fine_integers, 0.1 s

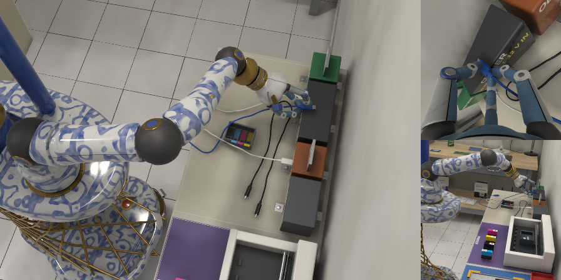R 584 420 88, 75 16 -64, -62 -15 -77, 13, tips 0 -26 147, 8 6 144, -7 5 144. Base. Camera 680 -269 1303, -21 37 -90, 91 41 -4
58380,42002,8833,-18581,14741,-7069,1350,0,-2606,14733,798,590,14381,-651,511,14387,0,0,0

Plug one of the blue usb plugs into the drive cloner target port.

58441,42002,8588,-18549,14703,-7126,25,0,-1710,14467,725,443,14363,-465,267,14313,-2,0,0
